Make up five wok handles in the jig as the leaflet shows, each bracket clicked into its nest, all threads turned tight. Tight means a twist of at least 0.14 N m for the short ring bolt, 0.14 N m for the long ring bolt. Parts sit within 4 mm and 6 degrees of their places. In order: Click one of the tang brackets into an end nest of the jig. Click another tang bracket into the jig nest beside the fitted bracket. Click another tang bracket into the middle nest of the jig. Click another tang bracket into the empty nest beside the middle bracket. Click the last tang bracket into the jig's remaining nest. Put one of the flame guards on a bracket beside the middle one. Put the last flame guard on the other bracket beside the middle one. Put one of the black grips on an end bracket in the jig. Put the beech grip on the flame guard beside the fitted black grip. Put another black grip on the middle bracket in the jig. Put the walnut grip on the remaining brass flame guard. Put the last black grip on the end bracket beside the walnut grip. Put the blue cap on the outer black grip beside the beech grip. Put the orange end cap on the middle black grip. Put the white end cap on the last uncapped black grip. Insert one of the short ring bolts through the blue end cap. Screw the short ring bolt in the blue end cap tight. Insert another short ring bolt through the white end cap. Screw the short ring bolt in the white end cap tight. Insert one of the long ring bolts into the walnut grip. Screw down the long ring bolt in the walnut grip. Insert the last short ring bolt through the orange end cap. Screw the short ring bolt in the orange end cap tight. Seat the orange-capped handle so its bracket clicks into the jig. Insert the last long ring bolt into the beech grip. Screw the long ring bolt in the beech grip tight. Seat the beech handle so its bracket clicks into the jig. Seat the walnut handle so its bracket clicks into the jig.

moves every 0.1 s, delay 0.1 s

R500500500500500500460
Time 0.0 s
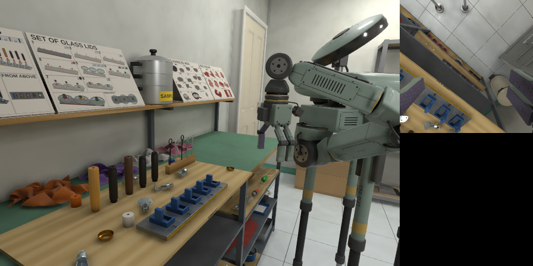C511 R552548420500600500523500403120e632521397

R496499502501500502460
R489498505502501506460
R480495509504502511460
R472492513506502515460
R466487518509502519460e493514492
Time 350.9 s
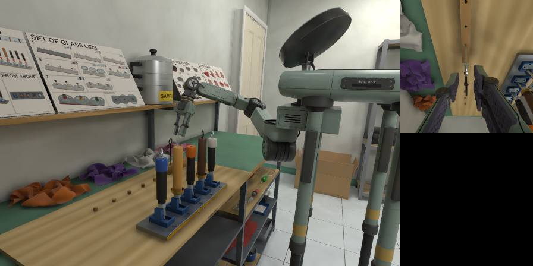C511 R476556539480591463588500452024e573529573

hold
hold
hold
R497511495500499500500
R495522490
R495525490
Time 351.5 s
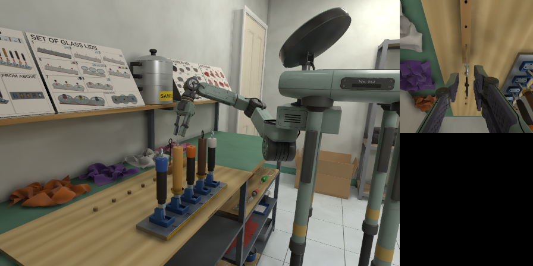C511 R475557538480591463588500452024e573529573

R496520492
R498512495
hold
hold
hold
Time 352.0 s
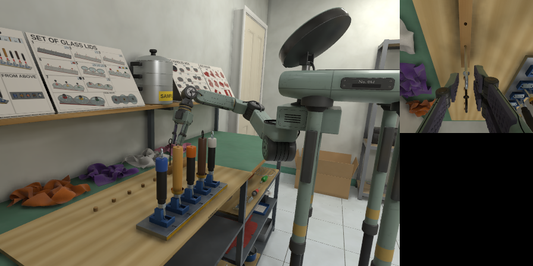C511 R473566534480591463588500452024e572533574

hold
R500500500500500500476
hold
hold
hold
hold
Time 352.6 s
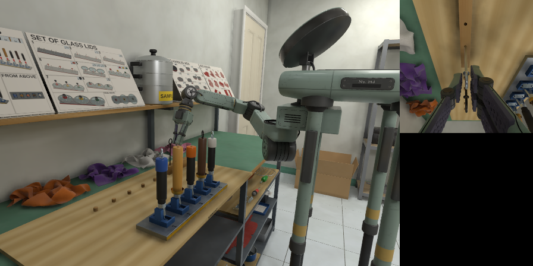C511 R473566534480591463588500452009e572533574

hold
hold
hold
R500497500
R500484500
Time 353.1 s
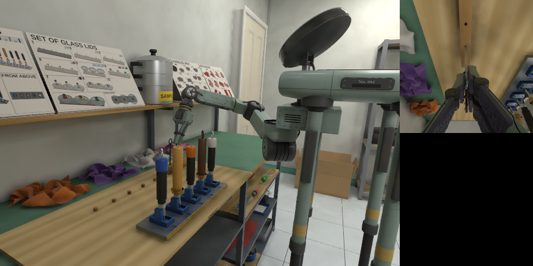C511 R473566534479591463588500452003e572533574

R500469499
R501459497500499500500
R502455493500498500500
R505458479500493500500
R508466462500487499500e482487491
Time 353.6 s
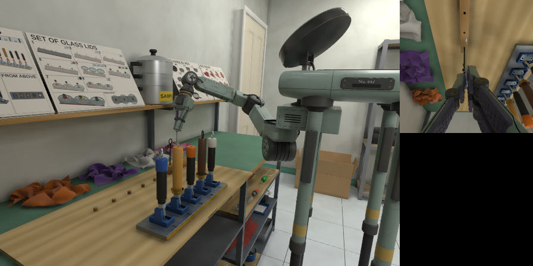C511 R474547532480591463589500454003e570524570

R511472451500483499500
R512475448499482499500
R512476447499482500500e469497490
R512476446499482500500e464501489
R513477446499482499500e465494484
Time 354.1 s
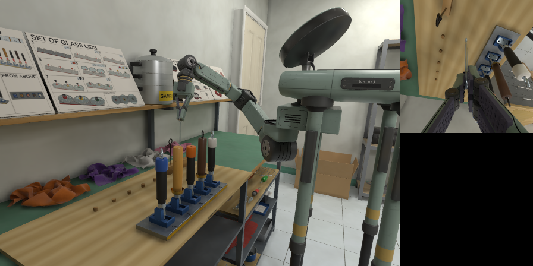C511 R480531504494591458599500485003e558518565

R513477448500482499500e469486479
R513476446500481499500e468485474
R512476445499482500500e459494472
R512477447499483500500e459496469
R513476447500482499500
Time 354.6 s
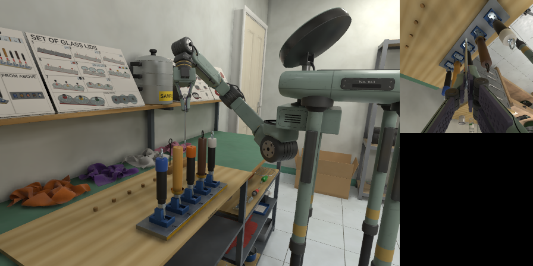C511 R487517472511591459597499523003e534513549

R512478450500483499500e466490460
R511480453499484500500e465496459
R508488465499488500500e476498469
R506495476500492500500
R503500487500496500500
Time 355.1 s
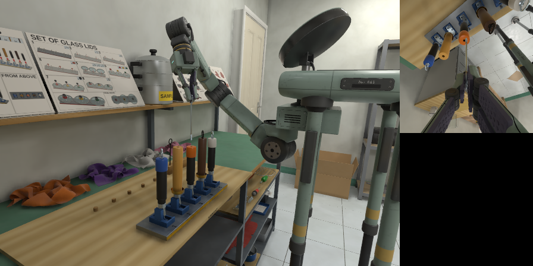C511 R492509451521591464589497546003e520509533

R501503496
R499503500
R499502500499500500500
hold
hold
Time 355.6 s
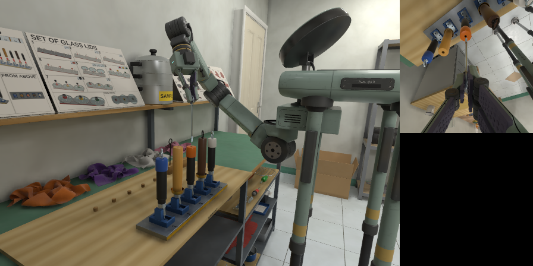C511 R493510449522590464588498548003e519509531

hold
R501505501500500501500
R501510501
R501510501500500501500
R500508500
hold
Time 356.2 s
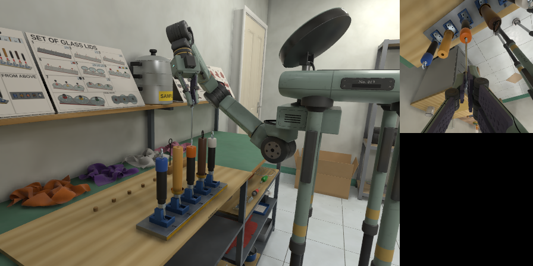C511 R493513449521591464588499548003e519511533

R500501500
hold
hold
R500516500
R500533500
R499543501e496524517
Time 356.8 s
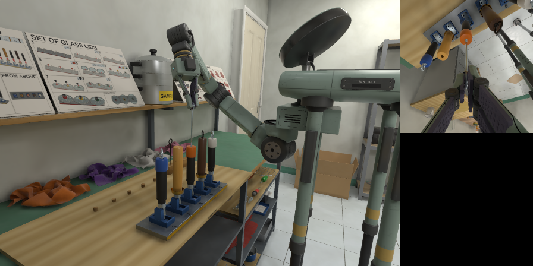C511 R493519449521591464588499548003e519515536

R500545501e496525516
R500542500e497523514
R500534500
R500524500
R500515500
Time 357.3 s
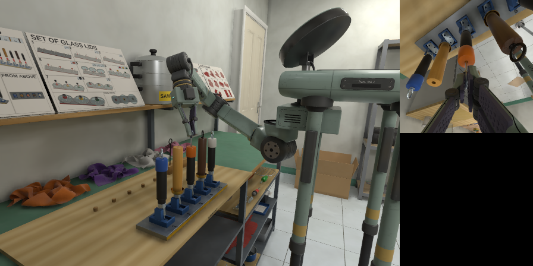C511 R493539449521591464588499548003e517525543

R500507500
hold
hold
hold
R500500500502495501510
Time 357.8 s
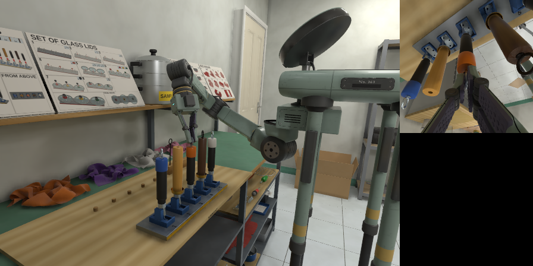C511 R493544449521591464588499548003e517527544

R501500500505489502503
R501499500507482505500
R501499500509475508500
R501500499510470511500
R501500499509468513500e487495476
